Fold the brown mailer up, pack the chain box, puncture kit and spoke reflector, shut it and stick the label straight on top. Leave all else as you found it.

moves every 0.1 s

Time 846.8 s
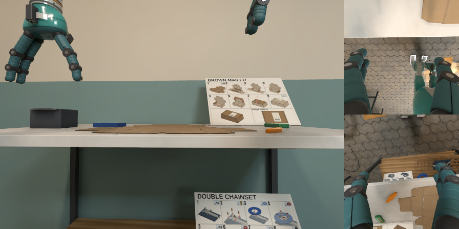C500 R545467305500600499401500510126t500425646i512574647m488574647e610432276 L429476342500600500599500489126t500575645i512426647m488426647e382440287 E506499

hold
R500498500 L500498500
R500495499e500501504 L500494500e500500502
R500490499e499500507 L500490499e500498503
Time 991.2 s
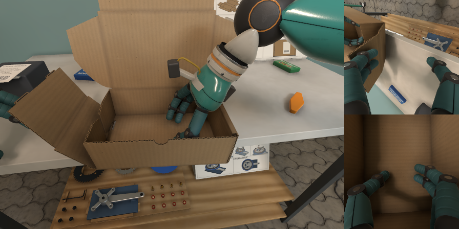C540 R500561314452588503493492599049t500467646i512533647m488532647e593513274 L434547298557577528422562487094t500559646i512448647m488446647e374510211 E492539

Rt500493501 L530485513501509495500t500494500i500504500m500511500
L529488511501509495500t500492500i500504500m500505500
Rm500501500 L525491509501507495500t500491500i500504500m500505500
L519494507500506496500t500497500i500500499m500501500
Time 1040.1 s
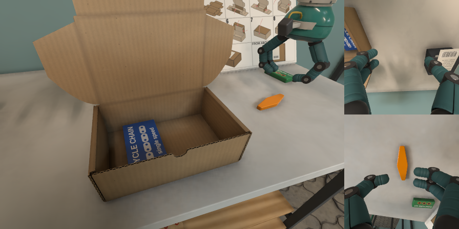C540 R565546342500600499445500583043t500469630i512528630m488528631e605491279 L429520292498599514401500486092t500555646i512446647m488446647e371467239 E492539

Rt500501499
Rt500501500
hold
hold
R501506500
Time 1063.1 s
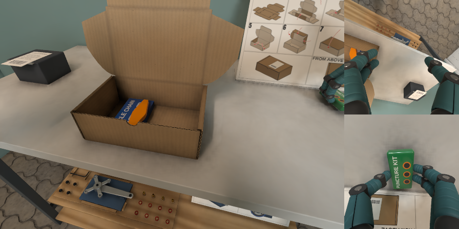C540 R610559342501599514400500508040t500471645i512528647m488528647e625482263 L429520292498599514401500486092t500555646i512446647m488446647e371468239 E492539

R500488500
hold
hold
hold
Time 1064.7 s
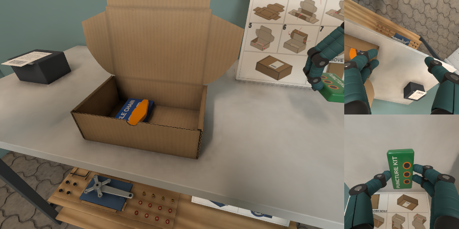C540 R569536316503599514402500521040t500471645i512528646m488528647e627472263 L429520292498599514401500486092t500555646i512446647m488446647e371468239 E492539

R451496481
R451497483
R450498487
R448498492
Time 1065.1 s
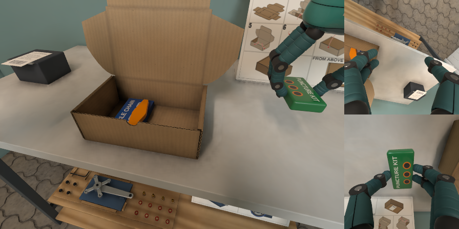C540 R548534308503599514402500521040t500471645i512528646m488528647e616479274 L429520292498599514401500486092t500555646i512446647m488446647e371468239 E492539

R447499499500501501500
R447501504
R447502508
R448502511
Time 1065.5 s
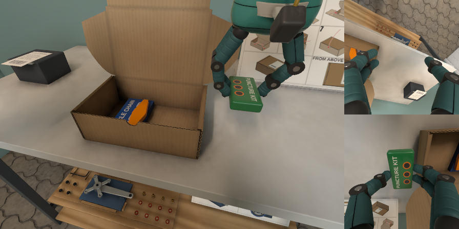C540 R525534309503599513402500522040t500471645i512528646m488528647e596485287 L429520292498599514401500486092t500555646i512446647m488446647e371468239 E492539

R448502512
R449504512
R451509513
R457518513
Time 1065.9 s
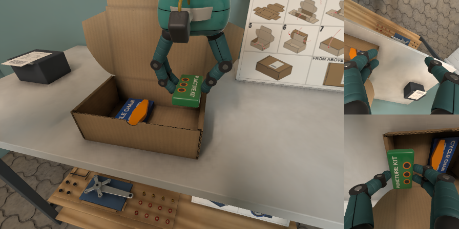C540 R505536314503599513402500522040t500471645i512528646m488528647e574487294 L429520292498599514401500486092t500555646i512446647m488446647e371468239 E492539

R473532513
R489543512
R499543510
R502537508
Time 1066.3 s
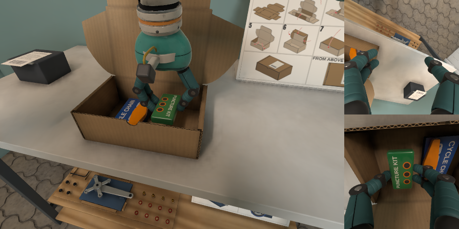C540 R495550319503599513402500522040t500471645i512528646m488528647e566494292 L429520292498599514401500486092t500555646i512446647m488446647e371468239 E492539

R502529506
R501520503e499505498
R501510502
R501503501t500513497m500489497
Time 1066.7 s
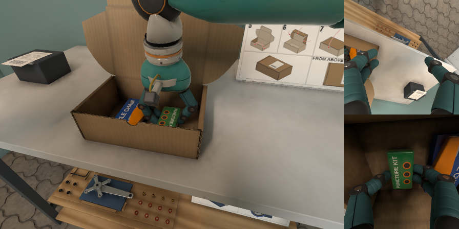C540 R496561321503599513402500521040t500471645i512528646m488528647e565497291 L429520292498599514401500486092t500555646i512446647m488446647e371467239 E492539

hold
hold
R500498500t500510497i500492498m500492498
R500495499t500504499i500497499m500497499
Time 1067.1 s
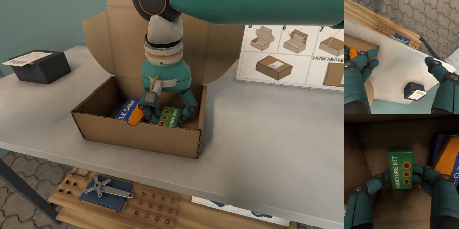C540 R496561321503599513402500521040t500471646i512528646m488528646e565497291 L429520292498599514401500486092t500555646i512446647m488446647e371468239 E492539

R500489499t500499500i500501500m500501500
R500481499t500498500i500502500m500502500
R499467498t500497500i500503500m500503500
R500456496t500500499i500501500m500501500
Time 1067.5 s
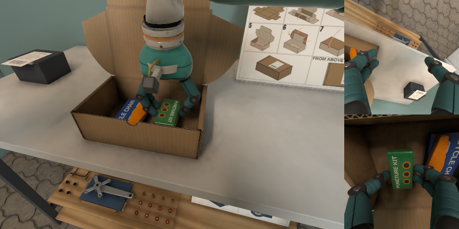C540 R496555321502599514402499521044t500469646i512530646m488530646e566494293 L429520292498599514401500486092t500555646i512446647m488446647e371468239 E492539

R509452494500498499500t500495500i500505500m500505500
R520456492500496499500t500487500i500513500m500513500
R534467491499493500500t500479500i500521500m500521500
R545477491499491500500t500481500i500519500m500519500
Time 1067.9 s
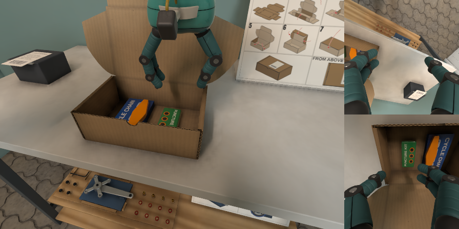C540 R504535318502599514401500515069t500456646i512542647m488542647e575485294 L429520292498599514401500486092t500555646i512446647m488446647e371468239 E492539

R551483490499490500500
R551484490500490500500t500495500
R551484490500490499500
R550484490499490499500
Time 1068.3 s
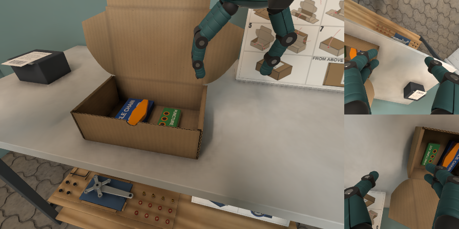C540 R526527314499599515400499501092t500445646i512554647m488554647e598480287 L429520292498599514401500486092t500555646i512446647m488446647e371468239 E492539

R549484490499491499500
R546486491499491499500
R536489493499493500500
R524492495500495500500
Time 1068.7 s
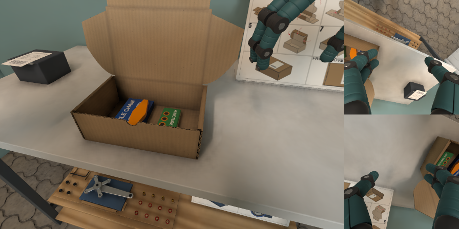C540 R545521310498599514401499488092t500445646i512554647m488554647e615473276 L429520292498599514401500486092t500555646i512446647m488446647e370468239 E492539

R512496498
hold
hold
hold
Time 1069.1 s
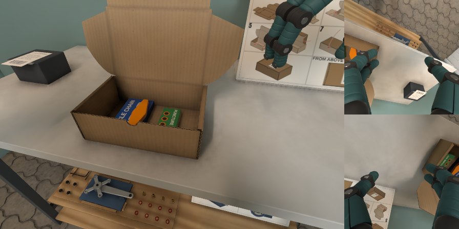C540 R548520309498599514401500485092t500445646i512554647m488554647e618472273 L429520292498599514401500486092t500555646i512446647m488446647e371468239 E492539

B500502498
B499506494
B499512487
B498518480
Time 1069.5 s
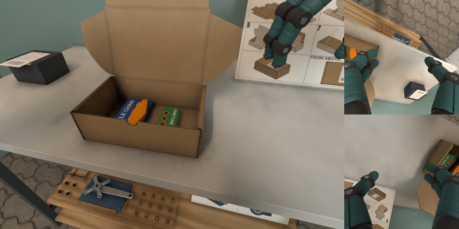C540 R548520309498599514401500486092t500445646i512554647m488554647e617472273 L429520292498599514401500486092t500555646i512446647m488446647e370468239 E492539

B498523473
B498527468
B497531464
B497534461
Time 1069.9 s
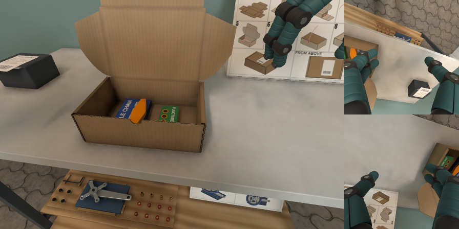C540 R548520309498599514401500486092t500445646i512554647m488554647e618472273 L429520292498599514401500486092t500555646i512446647m488446647e370468239 E492539

B497536459
B497536458
B497535459
B497533462
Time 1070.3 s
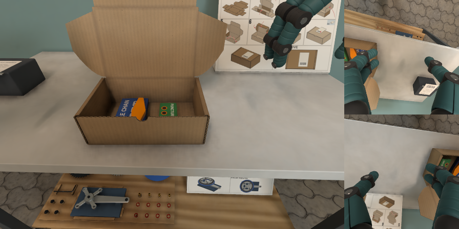C540 R548520309498599514401500486092t500445646i512554647m488554647e617472271 L429520292498599514401500486092t500555646i512446647m488446647e370468240 E492539

B498531465
B498527469
B498522474
B498516480
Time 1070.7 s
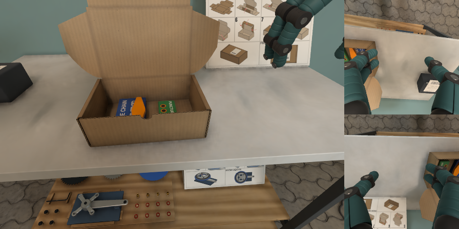C540 R548520309498599514401500486092t500445646i512554647m488554647e618472272 L429520292498599514401500486092t500555646i512446647m488446647e370468240 E492539

B499510488
B499505495
hold
hold
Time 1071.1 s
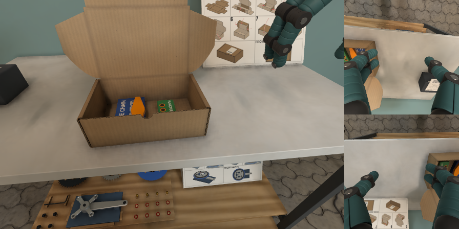C540 R548520309498599514401500486092t500445646i512554647m488554647e618472273 L429520292498599514401500486092t500555646i512446647m488446647e371468239 E492539

hold
hold
hold
R498498503497503502500t500509500i500492500m500492500 L508505507502500500500t500490500i500507500m500507500
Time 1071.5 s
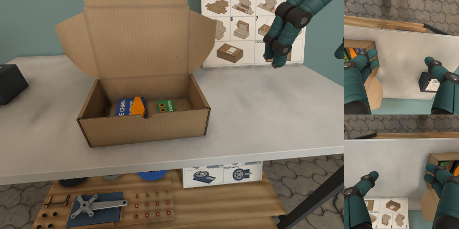C540 R548520309498599513401499486092t500445646i512554647m488554647e618472273 L429520293498599514401500486092t500555646i512446647m488446647e371468239 E492539

R496497507494506504500t500513500i500488500m500488500 L518510514504500501500t500485500i500511500m500511500
R494496512491508506500i500488500m500488500 L527516521507500501500t500488500i500511500m500511500
R492494515489510508500t500506500i500488500m500488500 L533520527509500501500i500511500m500511500
R491494515488511508500t500503500i500488500m500488500 L536522529509500502500i500512500m500512500
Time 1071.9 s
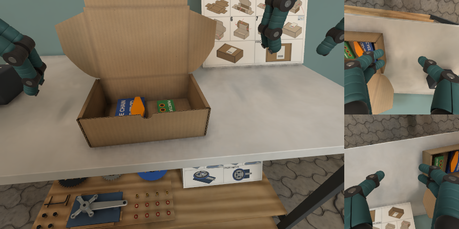C540 R544518314489599500401489500065t500457646i512539647m488539647e615473276 L442528302497597524401500486065t500542646i512459647m488460647e377475248 E492539

R491494515488512508500t500504500i500495500m500495500 L537522529509500502500t500498500i500512500m500512500
R491494516488512509500t500508500i500495500m500495500 L536526528510500501500t500493500i500512500m500512500
R491494516488512509500t500502500 L531531524509500501500t500489500i500512500m500512500
R491494515487512508500t500511498i500490498m500489498 L520539515t500488500i500506500m500506500
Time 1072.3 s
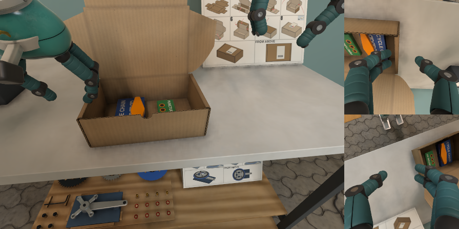C540 R540515321475596485405479521053t500463646i512533647m488533647e610475280 L456540314495593535401500486042t500533646i512474647m488474647e390485259 E492539

R491494515487512508500t500502500i500499500m500499500 L509543507503500500500t500488500i500505500m500505500
R491494515488512509500t500511498i500493499m500493499 L502537502t500493498i500507498m500507498
R491494515488512509500t500500501i500503501m500503501 L500526500t500497500i500502500m500502500
R492494515488512508500 L499513499t500494499i500504499m500504499
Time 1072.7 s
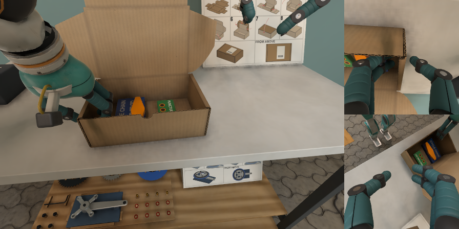C540 R536512327460587473413473542042t500470645i512529646m488529646e604477284 L457553315495593537401500486029t500525645i512478646m488479646e394493259 E492539

R492495515488512508500 Lt500488497i500508498m500508498
R491495515488512508500m500502500 Lt500500501i500499500m500499500
R491495515488512509500t500499500 Lt500504501
R491494515488512509500
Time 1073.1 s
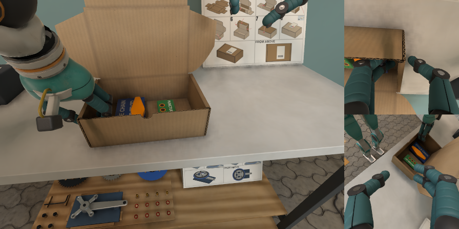C540 R532510333446577467424473559047t500467646i512532647m488531647e598479287 L457554314495593537401500486024t500521645i512480646m488480646e393494259 E492539

R492495514488512508500
R491495514488512508500
R491495514488512509500
R491494515488512509500
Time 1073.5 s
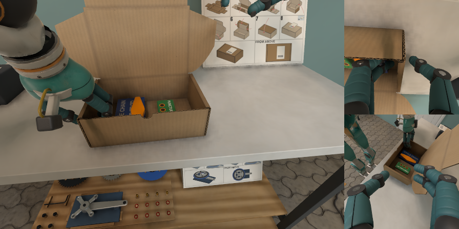C540 R528507340429561465442478578048t500467646i512532647m488532647e593481289 L457554314495593537401500486028t500523645i512478646m488478646e393494259 E492539

R491495515488512508500
R491494514488512508500
R491495514488512508500
R491495514488512509500
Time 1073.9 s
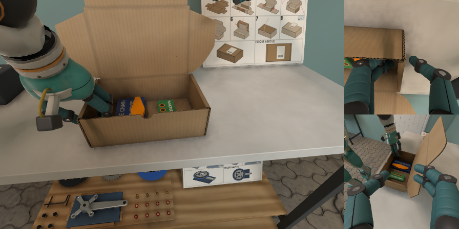C540 R524504346417546469459487590048t500467646i512532647m488532647e588483291 L457554314495593537401500486028t500523645i512478646m488478646e393494259 E492539

R491495514488512509500
R491495514487512508500
R489495513487512508500t500505500i500496500m500496500
R484495512488512509500t500508500i500493500m500493500
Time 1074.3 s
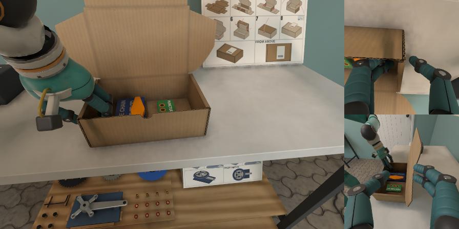C540 R520502351408531476475500597046t500468646i512531647m488531647e584485292 L457554314495593537401500486028t500523645i512478646m488478646e393494259 E492539

R479495511489511508500t500508498i500494499m500495499
R472496506492508505500t500503500i500497500m500498500
R469498501496504503500t500504500i500495500m500496500e495506499
R471500497
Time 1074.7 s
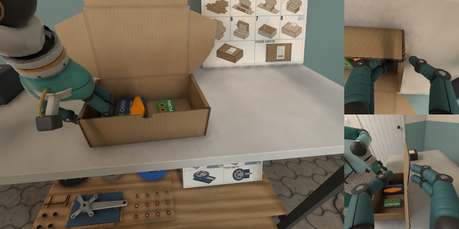C540 R507500354404521484486510598032t500476645i512524647m488525646e582489291 L457554314495593537401500486028t500523645i512478646m488478646e393494259 E492539

R478500497i500501500m500496500
R488501498t500509497i500493498m500493498
R496500500t500517494i500487496m500488496
R499500500m500489497
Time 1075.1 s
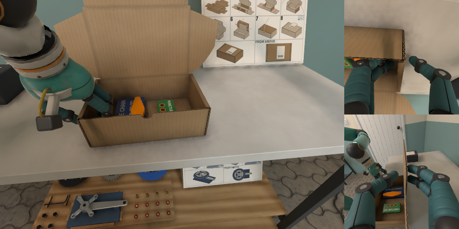C540 R502500354404521484486510598010t500489642i512515644m488515644e580490291 L457554314495593537401500486028t500523645i512478646m488478646e393494259 E492539

Rt500497503i500500502m500501502 Lt500496500i500503500m500503500
Rt500495505i500501503m500502503 Lt500495500i500504500m500504500
Rt500497504i500500502m500500502
Rt500502501i500496501m500497501 Lt500495500i500504500m500504500
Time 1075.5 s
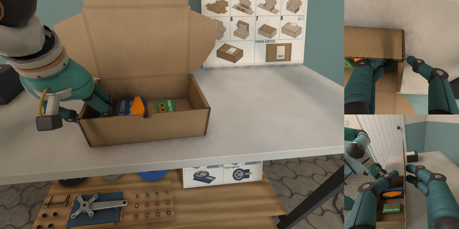C540 R502500353404521484486510598011t500487645i512515646m488515646e580490291 L457554314495593537401500486020t500519645i512482646m488482646e393494259 E492539

Rt500505500i500495500m500496500 Lt500495500i500504500m500504500
Rt500505500i500495500m500496500 Lt500495500i500504500m500504500
Rt500505500i500494500m500495500 Lt500495500i500504500m500504500
Rt500505500i500494500m500496500 Lt500495500i500504500m500504500
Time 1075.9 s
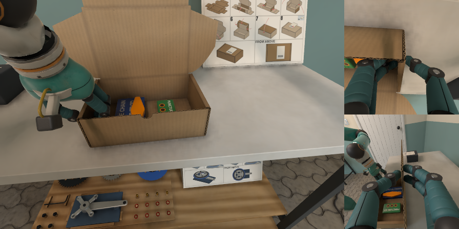C540 R502500353403521484486510598001t500492646i512510647m488510647e580490291 L457554314495593537401500486010t500512645i512486646m488486646e393494259 E492539

Rt500501500i500499500m500495500 Lt500495500i500504500m500504500
Rt500505498i500495498m500497499 Lt500498500i500499500m500499500
Rt500514492i500488494m500490495 Lt500492496i500507497m500507497
Rt500523486i500481490m500483491 Lt500482491i500514494m500514494
Rt500525484i500479489m500481490 Lt500476486i500520491m500520491
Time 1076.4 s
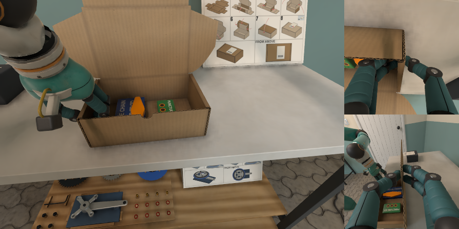C540 R502500353404521484486510598000t500494645i512508646m488508646e580490291 L457554314495593537401500486005t500509645i512487646m488487646e393494259 E492539

R501500500
Rt500523486i500480490 Li500519491m500520491
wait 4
R502500500
hold
hold
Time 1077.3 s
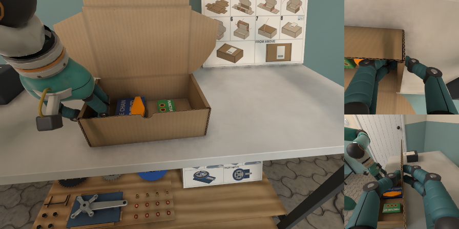C540 R502500353403521484486510598000t500494645i512508646m488508646e580490291 L457554315495593537401500486003t500508644i512488646m488488646e393494258 E492539

hold
R501500500504500501500 L500502500
R501500499509500501500 L500504500
R501500498514500501500
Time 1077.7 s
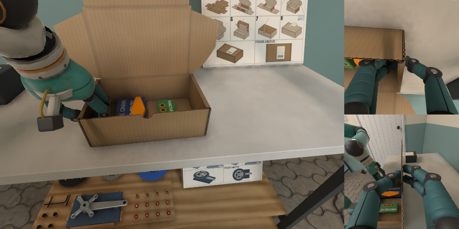C540 R502500353403521485486504599000t500494645i512508646m488508646e581491291 L457554315495593537401500486003t500508644i512488646m488488646e393494259 E492539

R502500498518500502500
R502500498519500502500
R502500498519500502500
R502501497520501502500i500478489m500485492
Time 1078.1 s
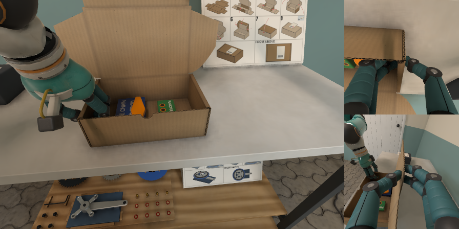C540 R503500352403521492486474596000t500494645i512510647m488506645e585495288 L457554315495593537401500486003t500508644i512488646m488488646e393494259 E492539

R502501496520501502500
R502502495520501501500i500476488
R502503496520501501500e512509491
R502503496521500501500
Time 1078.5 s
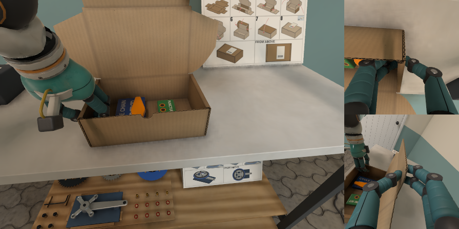C540 R503500350402520500489448585000t500494645i512512647m488505645e590500284 L457554315495593537401500486003t500508644i512488646m488488646e393494259 E492539

R502504495520500501500i500474487m500487493
R502504495520501501500
R502504495521501501500
R501504495521501501500
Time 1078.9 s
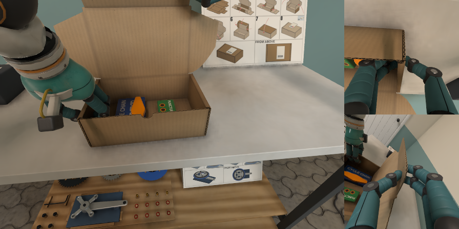C540 R503501347402517506491426566000t500494645i512512647m488505645e593505279 L457554315495593537401500486003t500508644i512488646m488488646e393494259 E492539

R501504496520501501500
R501504495521501501500
R501504494521501502500
R502505494520501502500
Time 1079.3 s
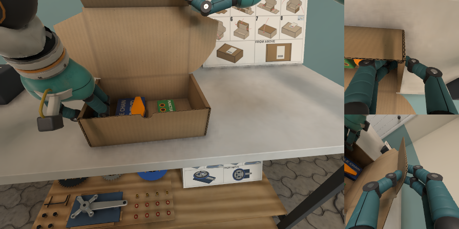C540 R504503345401512512495410543000t500494645i512512647m488505645e595512274 L457554315495593537401500486003t500508644i512488646m488488646e393494259 E492539

R501505494520502502500i500473486m500488494e502514487
R501506494521502502500
R501506493521501502500
R501506494520501502500
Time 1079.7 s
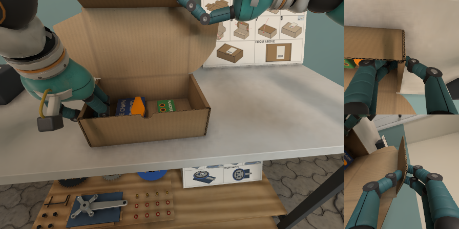C540 R504505342401505516498402519000t500493645i512511647m488505645e594519268 L457554315495593537401500486003t500508644i512488646m488488646e393494259 E492539

R501506493520502502500
R501506493520502502500
R501506493520502503500
R501506495520502503500
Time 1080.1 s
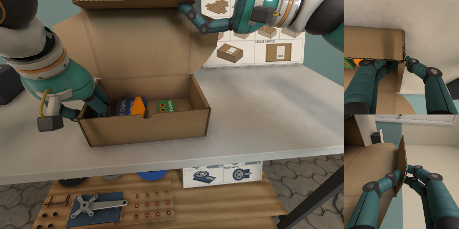C540 R505508339402495519503401487000t500493645i512511647m488504645e591526262 L457554315495593537401500486003t500508644i512488646m488488646e393494258 E492539

R501506496520502502500
R500506497520502502500m500490494
R500506499520502503500
R500507501520502504500
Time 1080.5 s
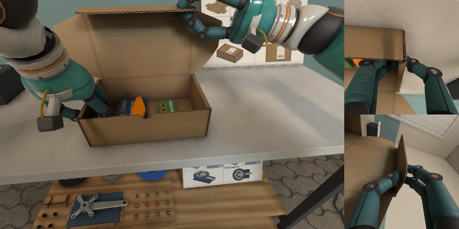C540 R505511338403486519506408461000t500493645i512511647m488504645e585532258 L457554315495593537401500486003t500508644i512488645m488488646e393494258 E492539

R499507502521502504500
R499507503521502503500
R499506504520502503500
R499506504520502504500
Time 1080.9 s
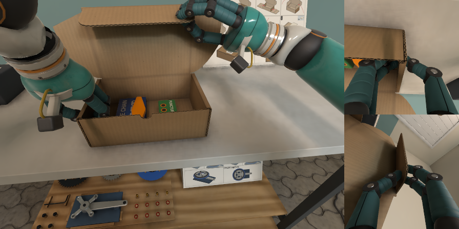C540 R505514339404476515509424436000t500493645i512511647m488504645e577534258 L457554315495593537401500486003t500508644i512488645m488488646e393494258 E492539

R500506504520502504500e486499507
R499506505519502504500e488496509
R499505505518502504500
R499503504515502503500
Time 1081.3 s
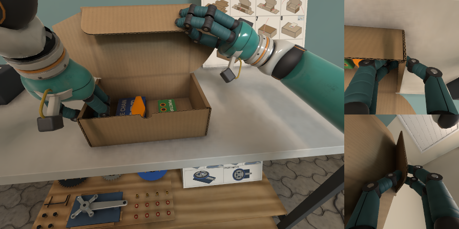C540 R504516341406468510512441420000t500493645i512511647m488504645e571533262 L457554315495593537401500486003t500508644i512488645m488488646e393494258 E492539

R500502503511502502500i500473486m500491495
hold
R501500502503501501500
hold
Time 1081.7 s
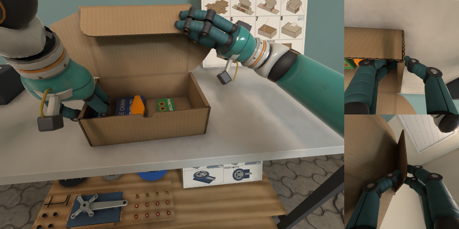C540 R504517341407465508512448415000t500493645i512511647m488504645e569532263 L457554315495593538401500486003t500508644i512488646m488488646e393494258 E492539

Rt500525484m500492496
hold
hold
R501498500499500499500t500513493i500486494m500496498 L500503499t500488494i500510496m500510496
R501497500496500499500t500500501i500499500m500499500 L500502499t500499500i500501500m500501500
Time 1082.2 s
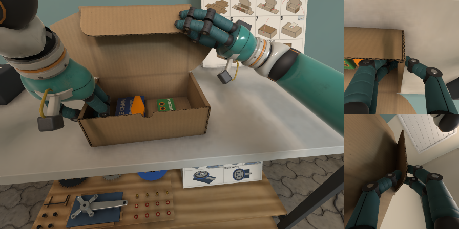C540 R504517341406466508512447416000t500492645i512511647m488504645e570532263 L457554315495593538401500486004t500509644i512488646m488488646e393494258 E492539

R501497499493500498500t500499500i500501500m500502500 L500501499t500501500i500499500m500499500
R501498498490499497500t500498500i500502500m500503500 L500500499t500502500i500498500m500498500
R500498497488499497500t500497499i500501499m500504500 L500499499t500503500i500497500m500497500
R502498497487499497500t500501499i500497499m500500499 L500496500t500499500i500501500m500501500
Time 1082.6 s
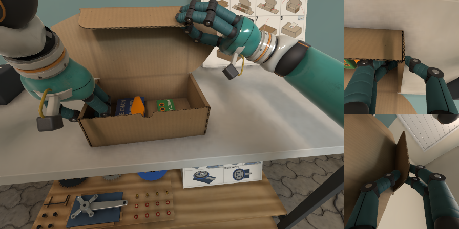C540 R504515341405471512511433426006t500489646i512517648m488507645e573533261 L457554314495593537401500486010t500512645i512484646m488485646e393494259 E492539

R507498497485498497500t500492500i500504499m500508501 L500487500t500509500i500492500m500493500
R514497498487498496500t500484500i500514498m500518502 L500476500t500518500i500484500m500484500
R526497501495497493500t500477500i500521497m500524502 L496464500499501499500t500522500i500481500m500481500
R533497502504496491500i500522497m500520501 L492456501498505498500i500488500m500487500
